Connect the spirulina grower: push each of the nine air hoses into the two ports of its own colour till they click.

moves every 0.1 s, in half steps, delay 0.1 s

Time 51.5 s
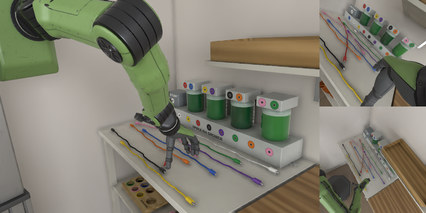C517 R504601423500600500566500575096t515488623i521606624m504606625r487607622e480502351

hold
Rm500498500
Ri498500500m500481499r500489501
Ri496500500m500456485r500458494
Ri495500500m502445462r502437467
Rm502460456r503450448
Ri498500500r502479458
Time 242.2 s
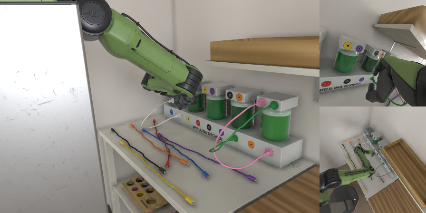C517 R522584510538591517592464485014t518526606i517568607m506543574r490541566e513541439

B437497561
B440497559
B446497554
B456498544
B468499531
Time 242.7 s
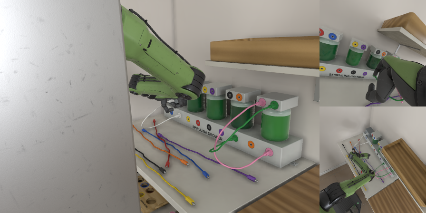C517 R507584501533591525593465506014t518526606i517568607m506543574r490541566e513541431

B482499517
R498502504
R498502504
hold
hold
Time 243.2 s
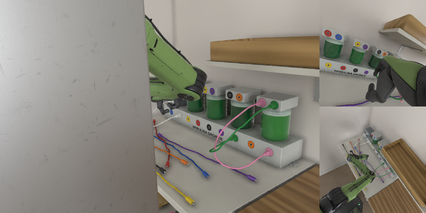C517 R503584499532591527593464511014t518526606i517568607m506543574r490541566e514541428

hold
B500500500 E498500
E483502
E455505
E422510
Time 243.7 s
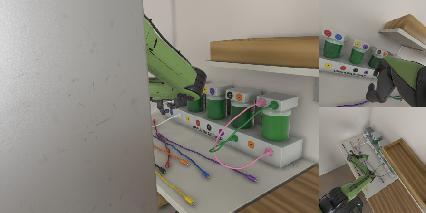C517 R503584499532591527593464511014t518526606i517568607m506543574r490541566e514541428

E398513
E391514
E404512
E435508
hold
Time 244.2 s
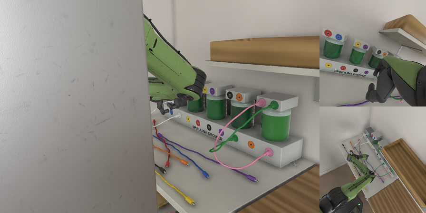C517 R503584499532591527593464511014t518526606i517568607m506543574r490541566e514541429

hold
hold
hold
hold
hold
R504518488489498498500
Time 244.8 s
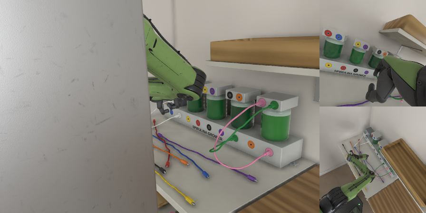C517 R503584499532591527593464511014t518526606i517568607m506543574r490541566e514541429

R509540473473496496500
R516560454460494493500
R519572440452492492500
R521576432448492493500
R520572430446490494500
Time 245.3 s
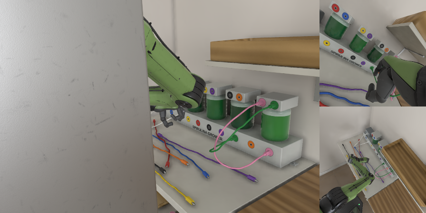C517 R507598487536593500590465527014t518526606i517568607m506543574r490541566e512545424

R518566432446488494500
R516560433446488497500
R515552438446486497500
R514540448450486499500
R511526465460486500500
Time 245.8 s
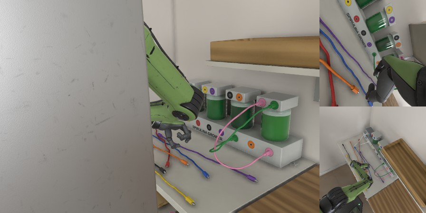C517 R512613468542581460584482551014t518526606i517568607m506543574r490541566e510552417

R504516481472488501500
R502506492486494500500
R499502498496498500500
hold
hold
R499524506500500504500
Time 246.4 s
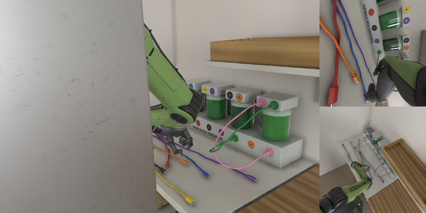C517 R513616464545573449580492559014t518526606i517568607m506543574r490541566e509554416

R498548511500500512500
R496562509500502512500
R497560507500502512500
R498542501501500509500
R498522501t500504500i500496500
